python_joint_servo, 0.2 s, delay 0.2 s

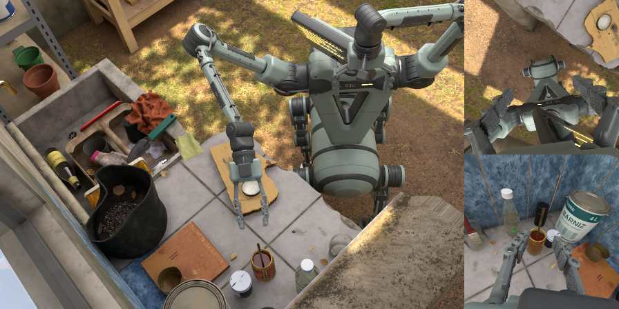R joints -6 133 14 112 94 -26 44, 644 -308 186, 86 12 -50, 13 -99 -1, 50. L joints 162 13 -107 77 -23 109 -115, 333 -11 325, 0 0 -100, 0 -100 0, 116. Torso joints 239. Camera 1181 -175 1303, -55 -15 -82, -5 99 -14
right.servo_j([-0.108, 2.313, 0.252, 1.946, 1.639, -0.453, 0.775])
right.gripper.move(0.050)
left.servo_j([2.819, 0.220, -1.859, 1.337, -0.394, 1.896, -2.004])
left.gripper.move(0.116)
torso.move(0.239)

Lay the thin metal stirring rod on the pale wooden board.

right.servo_j([-0.138, 2.306, 0.260, 1.952, 1.531, -0.415, 0.863])
left.servo_j([2.818, 0.219, -1.859, 1.335, -0.393, 1.897, -2.005])
